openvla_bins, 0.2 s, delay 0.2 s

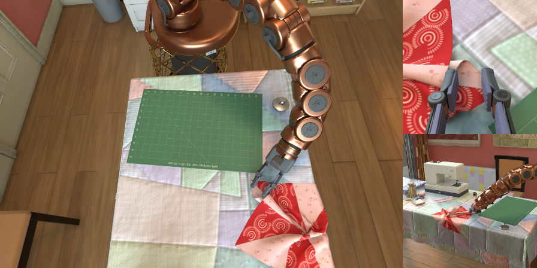R 179 160 725, -45 82 34, -77 -55 31, 28. Camera 759, -7 -41 -91

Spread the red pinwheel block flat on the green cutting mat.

128 127 125 128 128 128 75
